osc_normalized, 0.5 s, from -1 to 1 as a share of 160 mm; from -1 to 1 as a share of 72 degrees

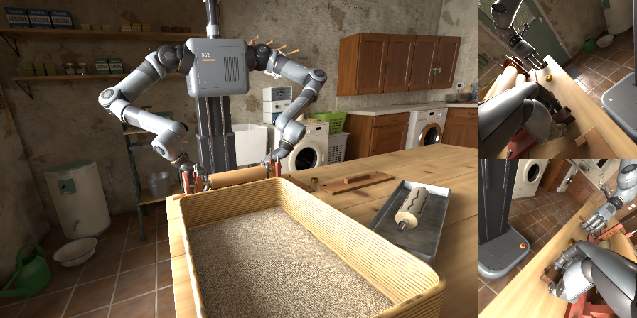R 368 -206 824, 2 -9 -100, -10 99 -9, 20, tips 17 29 123, 25 64 125, 6 65 125, -14 60 121. L 384 103 823, 0 -2 -100, 3 100 -2, 20, tips 17 -28 123, 25 -65 124, 6 -65 125, -14 -61 121. Base. Camera 1149 -296 1163, -91 31 -28, 34 94 -6

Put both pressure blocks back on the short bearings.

[-0.006, -0.001, 0.068, 0.000, 0.000, 0.000, 0.92, 0.001, 0.017, -0.005, 0.000, -0.022, -0.007, 0.000, -0.010, -0.003, 0.000, 0.000, 0.000, 0.000, 0.002, 0.053, 0.000, 0.000, 0.000, 0.91, 0.004, -0.028, -0.011, -0.003, 0.028, -0.007, 0.000, 0.015, -0.001, 0.000, 0.000, 0.000, 0.000, 0.000, 0.000]
